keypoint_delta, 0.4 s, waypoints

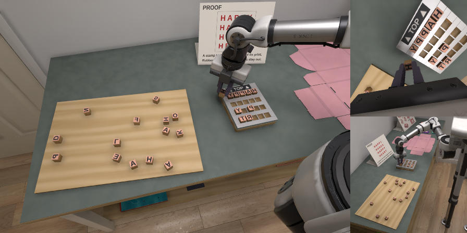R 167 527 469, -1 100 0, 86 1 -51, 19. Base. Camera 612, 0 83 56, 100 0 0

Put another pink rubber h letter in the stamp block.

R609503502527501501474500503 B499499501
